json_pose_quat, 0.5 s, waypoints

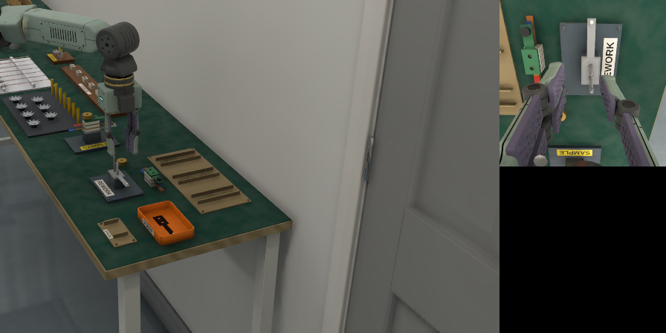R 654 -92 116, 1 0 -100, -100 8 -1, 36. Camera -10 -1458 867, 53 71 -47, 82 -58 6
{"arm": {"position": [0.654, -0.092, 0.116], "rotation": [0.004, -0.678, 0.735, -0.002], "gripper": 0.036}}

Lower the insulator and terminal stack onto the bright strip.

{"arm": {"position": [0.724, -0.095, 0.081], "rotation": [0.002, -0.678, 0.735, -0.001]}}
